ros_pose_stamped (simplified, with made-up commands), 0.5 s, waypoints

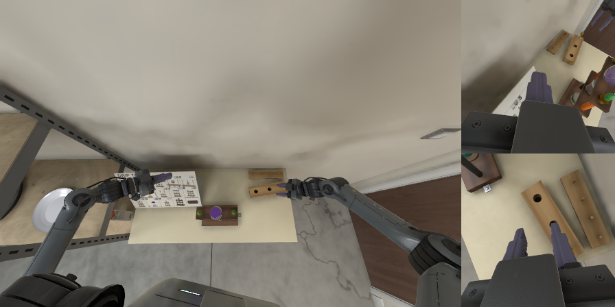R 424 -219 197, 1 52 -85, 100 -3 0, 38. L 350 318 371, 56 -66 -50, -77 -64 0, 0. Base. Head 11 66. Camera 218 11 1038, 40 8 -91, 19 -98 0
right_pose: {position: {x: 0.4239, y: -0.2190, z: 0.1969}, orientation: {x: -0.690, y: -0.670, z: -0.195, w: 0.190}}
right_gripper: {position: 0.0378}
left_pose: {position: {x: 0.3495, y: 0.3178, z: 0.3714}, orientation: {x: 0.785, y: -0.366, z: 0.453, w: 0.211}}
left_gripper: {position: 0.0000}
base: {forward: 0.0000, left: 0.0000, turn_left: 0.000}
head: {pan: 0.193, tilt: 1.151}

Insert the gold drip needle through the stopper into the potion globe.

right_pose: {position: {x: 0.4752, y: -0.2943, z: 0.1310}, orientation: {x: -0.781, y: -0.548, z: -0.245, w: 0.173}}
left_pose: {position: {x: 0.3498, y: 0.3180, z: 0.3715}, orientation: {x: 0.785, y: -0.366, z: 0.453, w: 0.211}}
left_gripper: {position: 0.0004}
base: {forward: 0.0000, left: -0.0002, turn_left: 0.000}
head: {pan: 0.191, tilt: 1.150}
